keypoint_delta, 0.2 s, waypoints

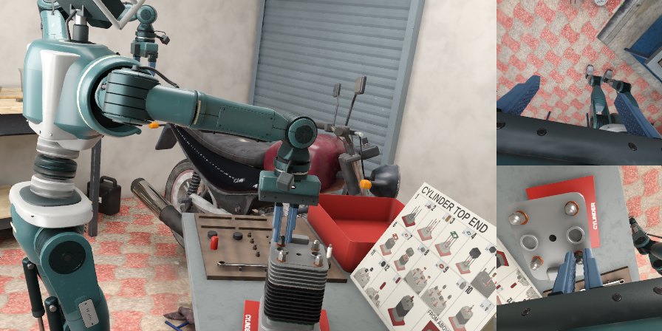R 111 387 956, 1 100 0, -100 1 -3, 12. L -335 221 1822, 0 100 0, 57 0 -82, 110. Base. Camera 592, 3 26 97, 99 -12 0

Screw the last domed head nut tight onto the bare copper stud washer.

R498500501486500489514500508 L500500500 B500500500
